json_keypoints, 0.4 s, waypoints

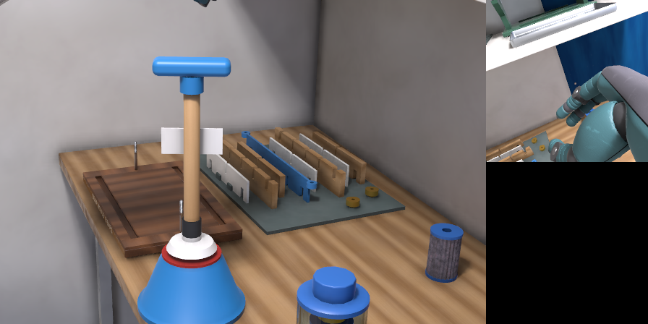R 668 -112 484, 47 66 -59, 83 -56 4, 24, tips 15 28 122, 23 68 123, 6 67 123, -9 31 78, -19 32 71. Base. Camera 333 -1273 683, 30 88 -37, 95 -32 2
{"arm": {"points": [612.4, -190.9, 554.7, 650.0, -99.3, 483.4, 686.9, -124.0, 485.0], "thumb": [14.8, 28.0, 121.8], "index": [23.3, 67.7, 123.1], "middle": [6.3, 67.3, 123.0], "ring": [-8.7, 31.2, 78.3], "little": [-18.6, 32.4, 70.7]}, "base": [0.0, 0.0, 0.000]}

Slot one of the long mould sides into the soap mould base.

{"arm": {"points": [686.7, -62.1, 498.3, 703.3, 19.5, 409.1, 744.7, 2.3, 412.2], "thumb": [14.8, 27.7, 121.9], "index": [23.2, 67.9, 123.1], "middle": [6.2, 67.4, 123.2], "ring": [-8.8, 31.3, 77.2], "little": [-17.8, 32.3, 70.6]}}
